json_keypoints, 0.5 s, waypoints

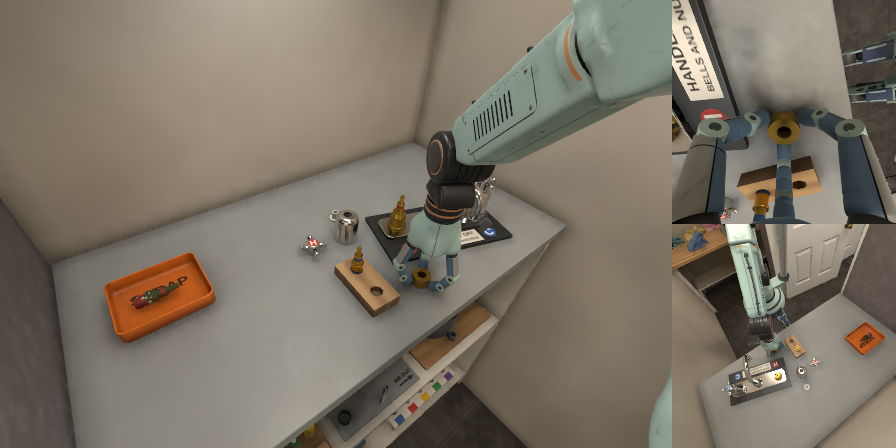R 349 -162 18, 0 0 -100, -60 80 0, 38, tips 0 -28 146, 23 14 146, -23 13 147. Base. Camera 122 237 490, 60 -48 -64, -59 -80 5
{"arm": {"points": [349.1, -162.2, 137.6, 366.1, -185.3, 17.5, 331.4, -138.6, 17.7], "thumb": [0.0, -27.5, 146.2], "index": [23.4, 13.7, 146.4], "middle": [-23.1, 13.2, 146.8]}, "base": [0.0, 0.0, 0.000]}

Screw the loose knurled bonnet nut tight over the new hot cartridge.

{"arm": {"points": [348.0, -162.3, 138.0, 359.3, -176.5, 18.0, 338.0, -147.3, 18.0], "thumb": [0.0, -12.0, 141.1], "index": [3.5, 1.9, 137.8], "middle": [-2.0, 1.3, 137.5]}, "base": [-0.6, -0.2, 0.000]}
